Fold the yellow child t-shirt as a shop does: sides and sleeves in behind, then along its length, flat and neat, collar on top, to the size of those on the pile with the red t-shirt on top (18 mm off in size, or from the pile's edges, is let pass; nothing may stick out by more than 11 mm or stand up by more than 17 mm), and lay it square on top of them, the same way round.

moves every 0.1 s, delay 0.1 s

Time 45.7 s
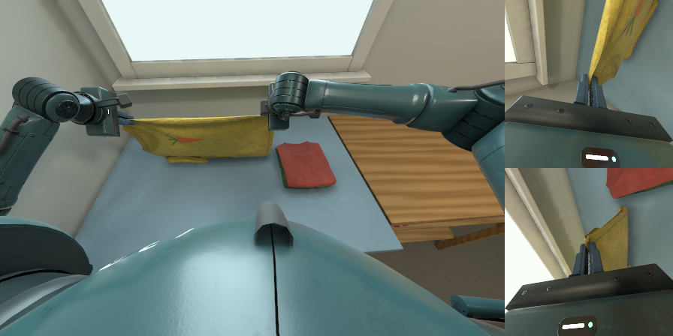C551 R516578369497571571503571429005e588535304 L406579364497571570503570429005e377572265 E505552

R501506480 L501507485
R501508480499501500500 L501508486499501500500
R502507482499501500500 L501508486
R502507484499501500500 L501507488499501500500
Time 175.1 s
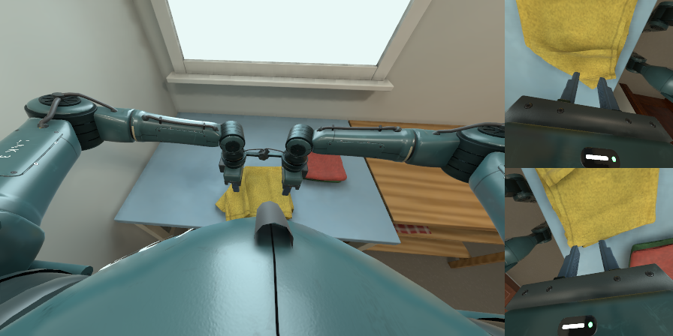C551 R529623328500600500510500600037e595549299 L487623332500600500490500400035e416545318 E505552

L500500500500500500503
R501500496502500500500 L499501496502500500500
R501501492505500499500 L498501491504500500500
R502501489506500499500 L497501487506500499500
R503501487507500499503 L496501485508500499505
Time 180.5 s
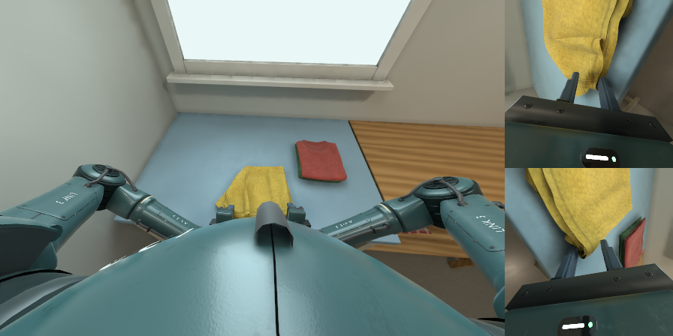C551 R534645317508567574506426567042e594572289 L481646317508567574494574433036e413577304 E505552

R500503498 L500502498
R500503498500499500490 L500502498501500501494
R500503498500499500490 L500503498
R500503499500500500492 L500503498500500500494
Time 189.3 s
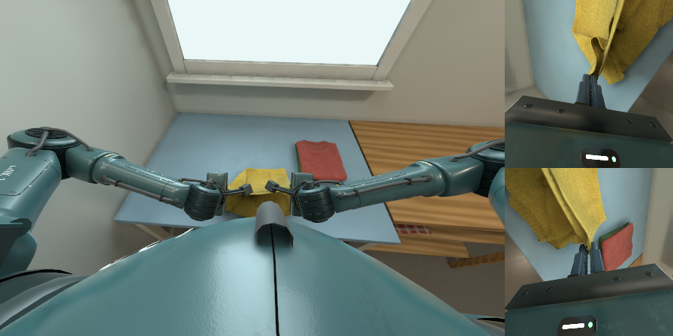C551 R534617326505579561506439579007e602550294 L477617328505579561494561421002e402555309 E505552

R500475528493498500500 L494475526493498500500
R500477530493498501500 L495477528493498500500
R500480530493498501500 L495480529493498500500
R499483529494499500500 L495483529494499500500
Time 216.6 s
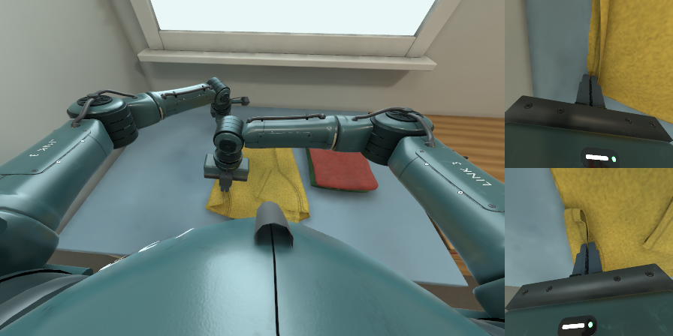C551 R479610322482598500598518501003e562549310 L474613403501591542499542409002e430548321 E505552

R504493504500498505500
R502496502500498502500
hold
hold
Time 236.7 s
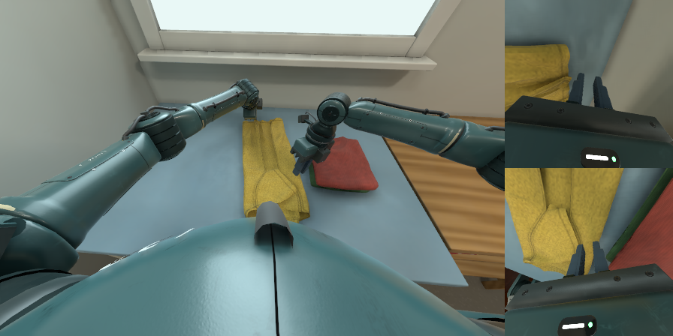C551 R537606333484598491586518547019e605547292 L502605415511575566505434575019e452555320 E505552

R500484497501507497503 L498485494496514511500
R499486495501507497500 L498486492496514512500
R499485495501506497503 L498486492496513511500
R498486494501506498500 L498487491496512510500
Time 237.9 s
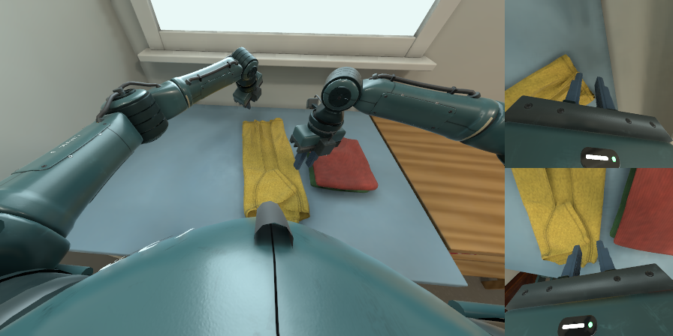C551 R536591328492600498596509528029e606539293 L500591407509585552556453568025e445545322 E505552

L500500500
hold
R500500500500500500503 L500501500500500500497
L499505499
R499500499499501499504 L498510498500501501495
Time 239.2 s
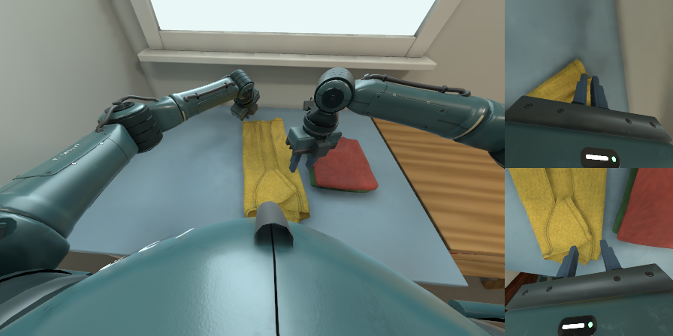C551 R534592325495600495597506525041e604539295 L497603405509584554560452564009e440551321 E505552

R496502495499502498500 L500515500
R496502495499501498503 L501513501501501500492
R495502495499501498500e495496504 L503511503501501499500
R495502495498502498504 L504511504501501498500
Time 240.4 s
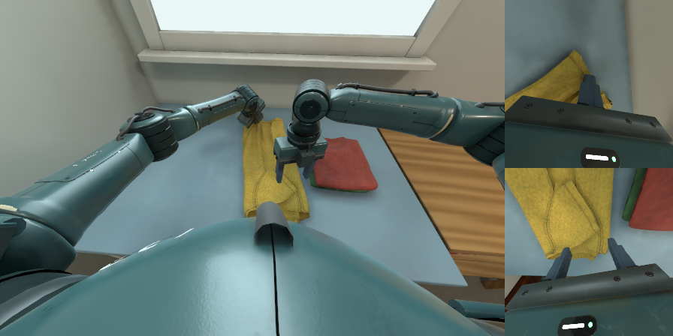C551 R528595320502599489598500518068e597539299 L504612407515581556561448560000e447556320 E505552

R493506494496503500500 L516501500
R492507494496503499507 L515501500501501499500
R492508494496503499500 L514500499
R492508494496502500507 L510499499500502500500
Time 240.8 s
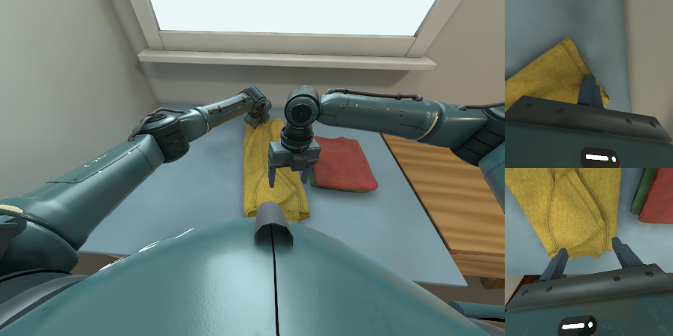C551 R525598317503599483599500514082e594541301 L511612407517580557560446558000e454556319 E505552

R492508494496502500500 L508494498500504502500
R493509495496503499507 L505489497500507505500
R494508495497503499500 L503484496500508506500
R494508496497502500504 L501482496500509507510
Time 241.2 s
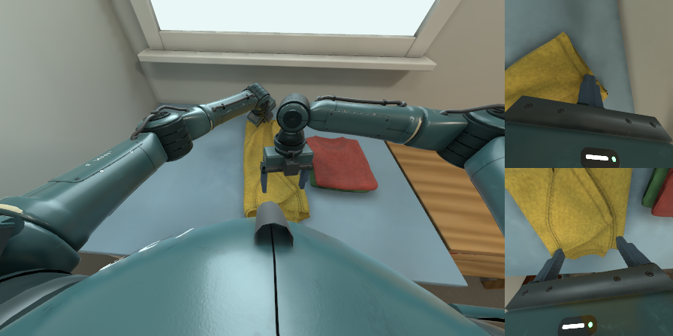C551 R522601315502598478599500510096e591543302 L514610406518581556565447555000e456555319 E505552

R495507497497502500500 L499484495499512508507
R497506498497502500500 L498486495498515510508
R498505498498501500500 L496487494497516511500
R498505499498501500500 L496488493497516511505
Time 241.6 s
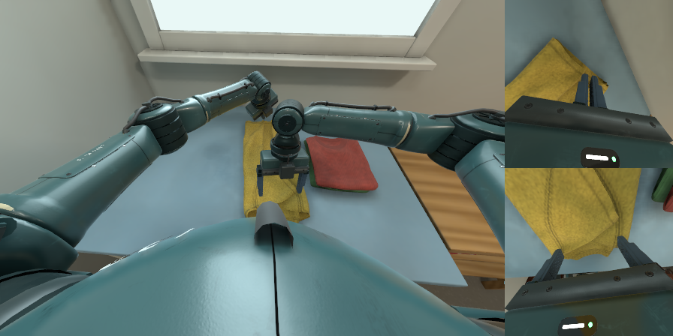C551 R520604313502596474600500507100e589546303 L514603404517584552581458541006e454551320 E505552

R498505499 L494489493497515510500
R498505499499501500500 L493489493498515510500e494489504
R498504499499501500500 L492490493498514510500e493488503
R499504499 L491490494498513509505
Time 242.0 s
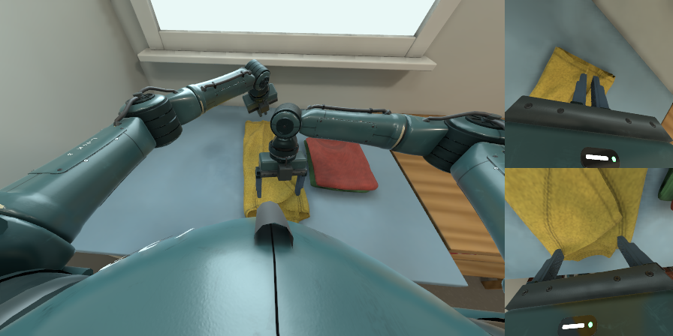C551 R519606313502596472600500506100e588547303 L512598401515588546593472523010e452547321 E505552

R499503499499500500500 L491492494497512508500
R499503499499500500500 L491492494498512508500
R499503499499501500500 L492493493498511508500
R500503500499501500500 L491493494498510507504
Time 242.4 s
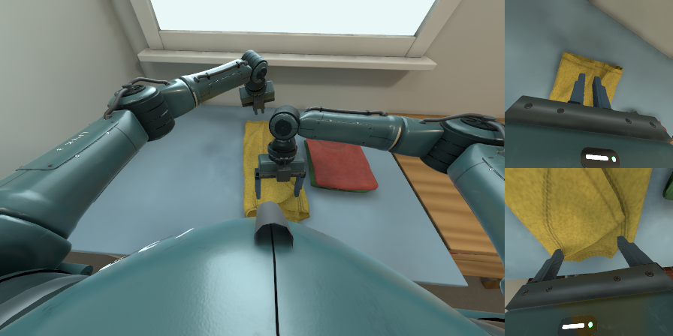C551 R518607313502596470600500506100e587548303 L508594399512591541599484506015e449544322 E505552

R500502500 L491494495498509506500
R500502500499500500500 L492495495499508505500
L493496495499507505500
R500502500 L494496496499506504500
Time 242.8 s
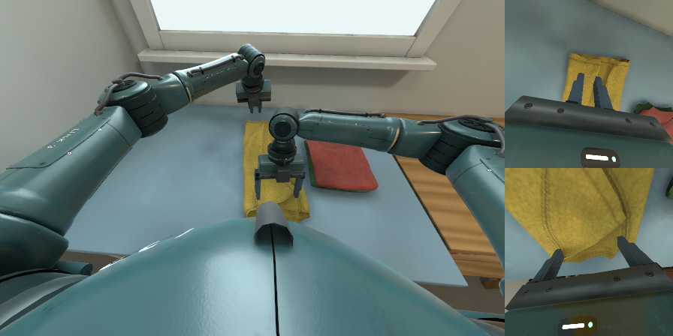C551 R518608313501595469600500505100e587549303 L504592397509592538600493494019e446542323 E505552

L496498498
hold
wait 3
R500502500
R500505500
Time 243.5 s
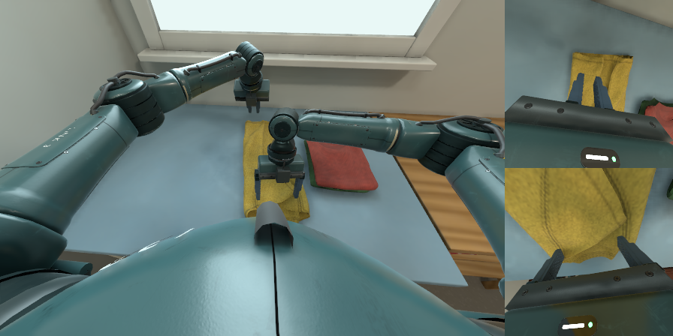C551 R518609313501595469600500505100e587549303 L503591396508593537599495490019e445541323 E505552

R500507499
R500508500
R500508500
R500506500
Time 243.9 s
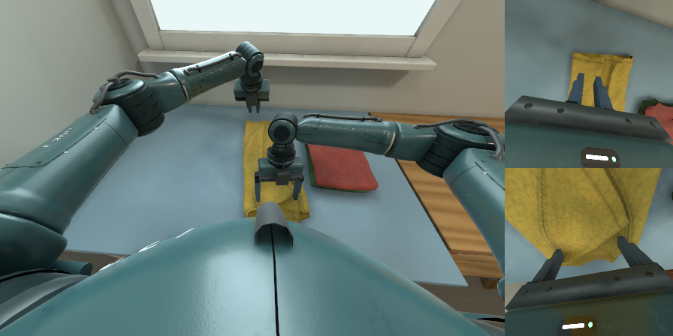C551 R518611312501595469600500505100e587550303 L503591396508593537599495490019e445541323 E505552

R500503500
R500501500
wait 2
R500501500
R500502500
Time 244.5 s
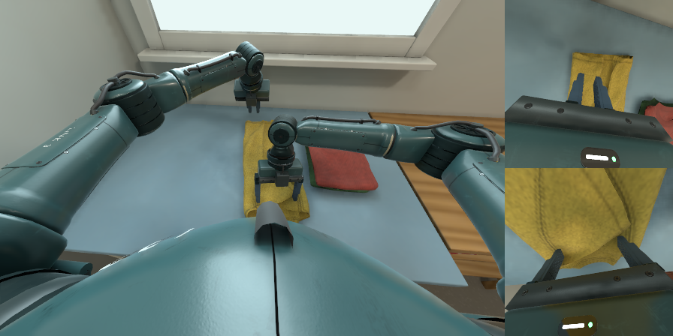C551 R518613312501595469600500505100e587551303 L503591396508593537599495490019e445541323 E505552

R500504500500501499500
R499504500
R499504500
R500504500
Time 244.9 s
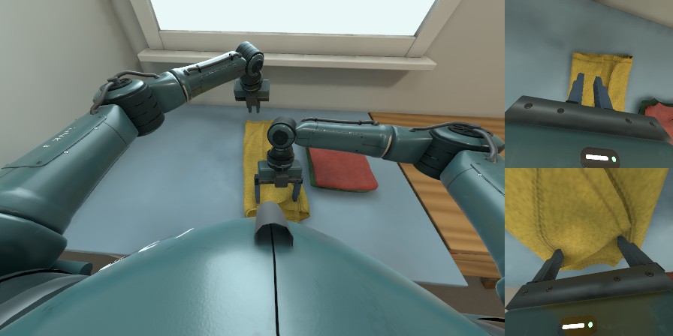C551 R518614312502595469600499504100e586552303 L503591396508593537599495490019e445541323 E505552

R500505500
R500505500
R500500500
hold
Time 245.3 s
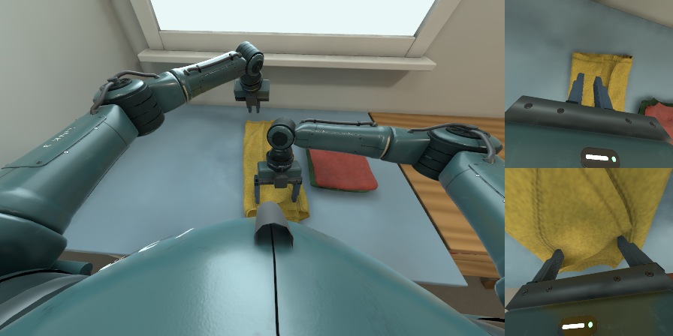C551 R518615313502595469600500504100e586552303 L503591396508593537599495490019e445541323 E505552

hold
hold
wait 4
R500501499500499500500
hold
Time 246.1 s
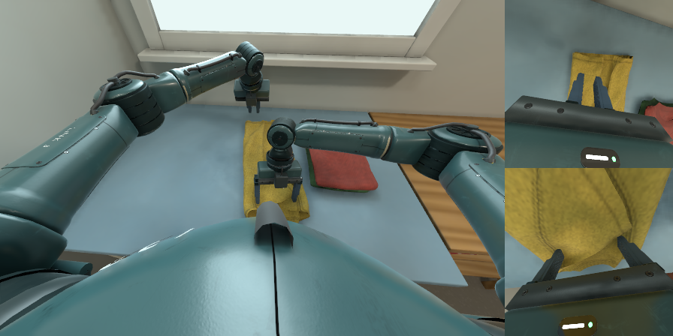C551 R518615312502595469600499504100e586552303 L503591396508593537599495490019e445541323 E505552

R500502497
R499502494
R498501491499501500500
R497502488
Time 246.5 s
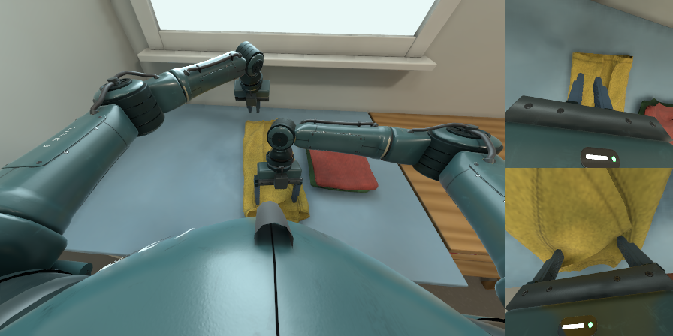C551 R518615311502595469600500505100e586552303 L503591396508593537599495490019e445541323 E505552

R496502486499501500500
R496502484500502500500
R496502483
R496502483500502500500
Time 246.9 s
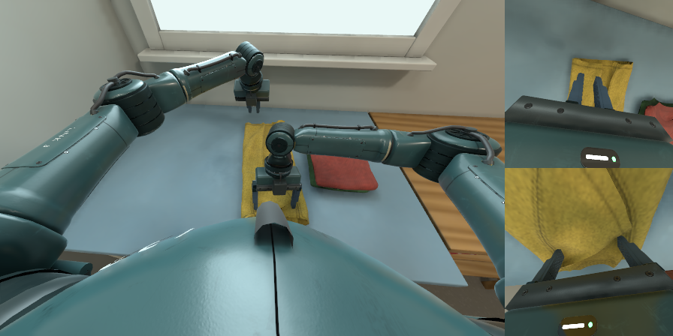C551 R516615307501595469600500503100e587553302 L503591396508593537599495490019e445541323 E505552

R495502483499502500500
R495501483
R496502484499501500500
R497502486
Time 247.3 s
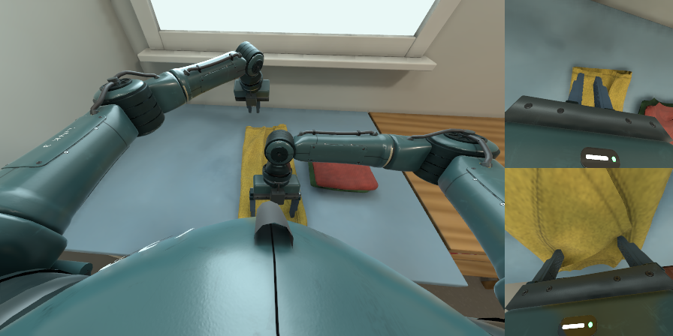C551 R514615300500595469600500500100e587554302 L503591396508593537599495490019e445541323 E505552

R498502489500501500500
R498502492
R499502496499501500500
R500502498
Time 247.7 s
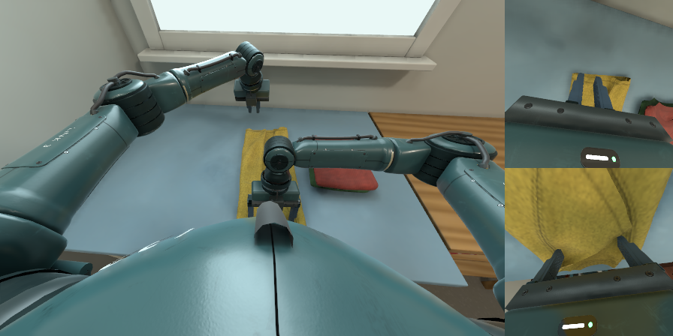C551 R513615296500595470600500499100e587555302 L503591396508593537599495490019e445541323 E505552

hold
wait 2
R500502498
R499502495
R498502491500501500500
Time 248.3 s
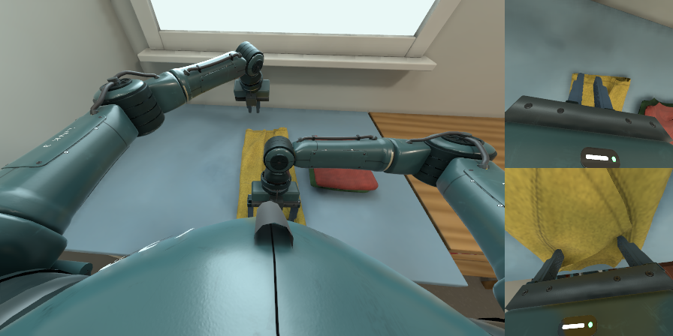C551 R513615296500595469600500498100e587555302 L503591396508593537599495490019e445541323 E505552

R497502488
R497502486500502500500
R496502484
R496502483499502501500
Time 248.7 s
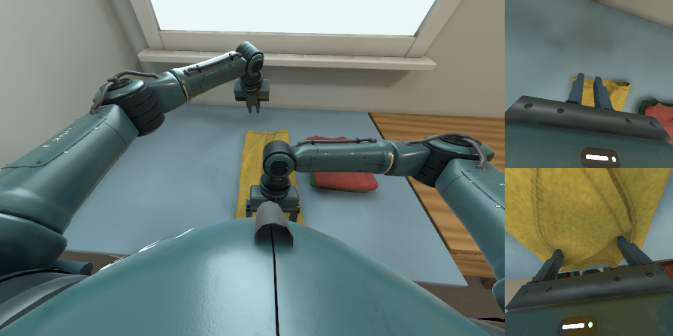C551 R512615292499595469600500497100e587556302 L503591396508593537599495490019e445541323 E505552

R495502482
R495502482499502500500
R495502482
R496501483500502500500
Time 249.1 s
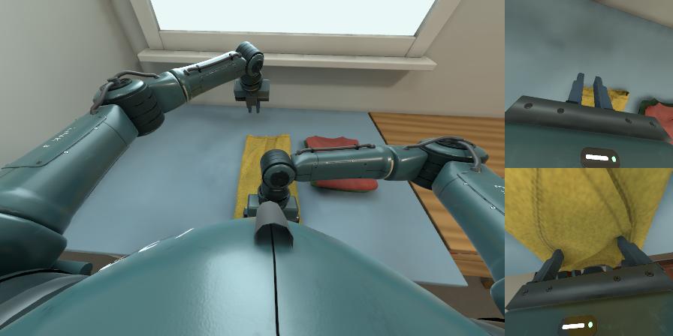C551 R510615285498595469600500494100e585558301 L503591396508593537599495490019e445541323 E505552

R496501483500502500500
R496502484499502500500
R496502486
R497501488499501500500
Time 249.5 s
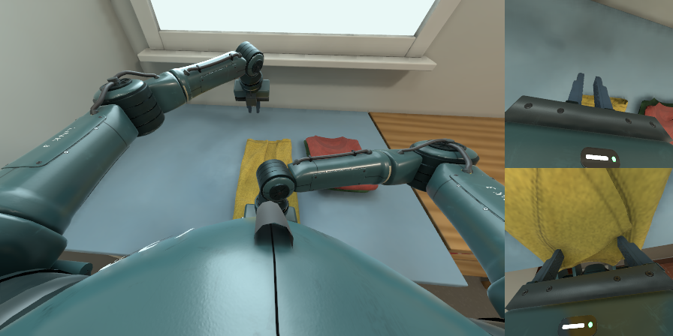C551 R508615279498595469600500492100e584559302 L503591396508593537599495490019e445541323 E505552

R498502490500501500500
R498502493
hold
hold
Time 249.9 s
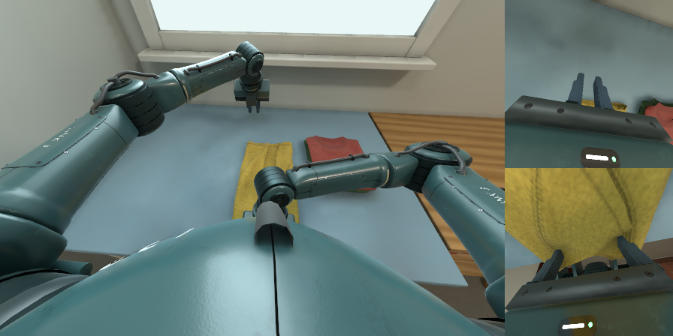C551 R507615276497595470600500490100e583560302 L503591396508593537599495490019e445541323 E505552

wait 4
R500500499500499501500 L500500499500502500500
R500498500500498501500 L500500498499505501500
R500495500500497501500 L499500497499506501500
R500494501500496501500 L499500497499507501500
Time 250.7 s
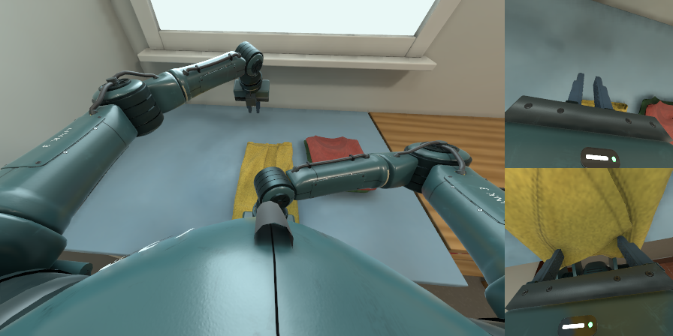C551 R507615275497595470600501491100e583560302 L503591396509593537599495488019e444541323 E505552

R500493501500496501500 L499501496498508501500
R500492502501496501500 L499501496498509502503
R500491503501495501500 L499501496498510502500
R501491503501494501500 L499501495498512502500
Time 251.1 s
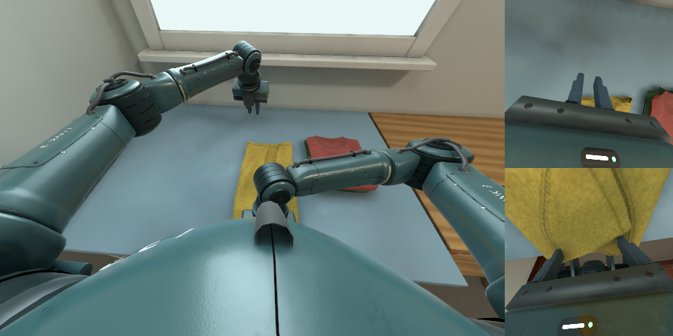C551 R507612276497595470600502497100e582559302 L503591394511594533597497476022e443542323 E505552

R501491504501493501500 L499502494498512502500
R502490505501492502493 L500502494498513502500
R504489510502489502500 L500502494497514502500
R507489516502487503489 L499502494497514502500
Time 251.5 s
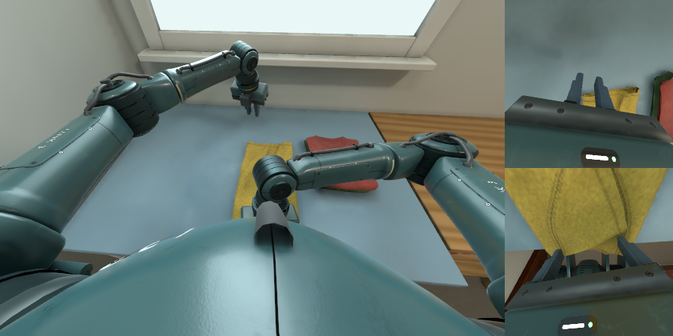C551 R507608278498596471600504507097e582556303 L502592392514595528591499459022e441542323 E505552

R511488524503486503500 L499502494497515502500
R514488530503485503493 L499502493497515503503
R517487538503484503500 L499502493497516503500
R519487543503483504493 L499503493497516503500
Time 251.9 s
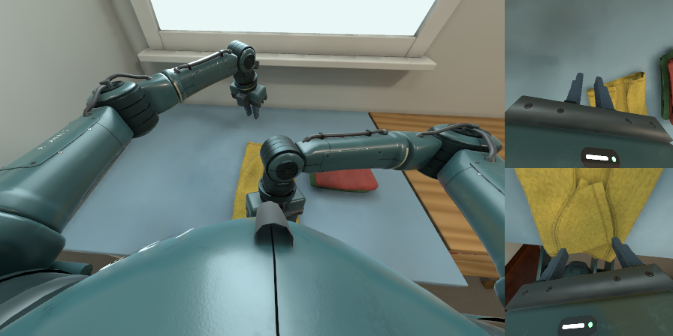C551 R511603285499597474597507524081e586551303 L502593390516596522582500443022e441542323 E505552

R520487547503483504500 L498503493497517503500
R521489550503483503493 L499503493497517503500
R520491551503483503500 L498503493497517502500
R519493550503483504493e507489498 L498504493497517502500
